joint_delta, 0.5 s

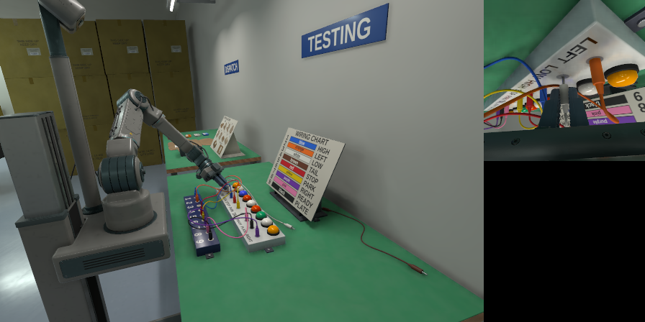R joints -87 55 -43 111 -24 39 124, 448 260 64, 52 -57 -64, 75 67 1, 11. Torso joints 486. Base. Camera 195 -852 514, 28 92 -28, 95 -30 -6

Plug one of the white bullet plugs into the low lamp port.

R506518508495507489506489
